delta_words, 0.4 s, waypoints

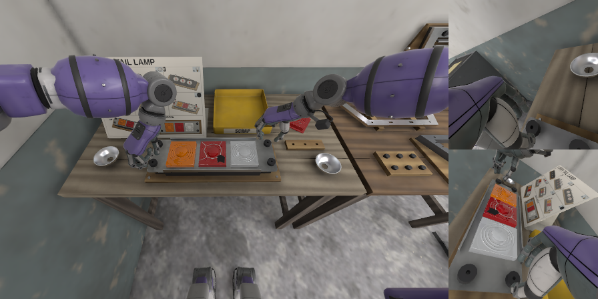R 155 423 358, -1 100 -1, -93 0 37, 36, tips 15 21 124, 24 72 125, 6 72 125, -10 40 66. L -237 424 274, 0 100 0, 64 0 77, 35, tips 15 -22 124, 24 -72 125, 6 -72 126, -10 -40 66. Base. Head 0 54. Camera 511, 0 81 58, 100 0 0

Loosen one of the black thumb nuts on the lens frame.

R down 7 tipaway 0 close 1t500500500i500499500m500499500r500500500 L down 7 near 1 tipaway 0 open 1t500500500i500500500m500501499r500500500 B500500500 E500499
